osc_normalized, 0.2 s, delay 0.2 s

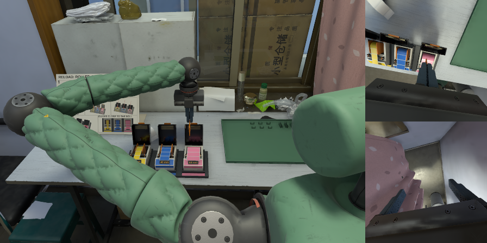R 754 -519 278, 0 0 -100, 0 -100 0, 110. L 600 309 190, 1 0 -100, 0 -100 0, 2. Base. Camera -219 263 726, 83 8 -56, 6 -100 -4

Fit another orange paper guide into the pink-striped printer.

[0.002, -0.001, -0.002, 0.000, 0.000, 0.000, -1.00, -0.001, 0.006, -0.136, 0.000, 0.000, 0.000, 1.00, 0.000, 0.000, 0.000]
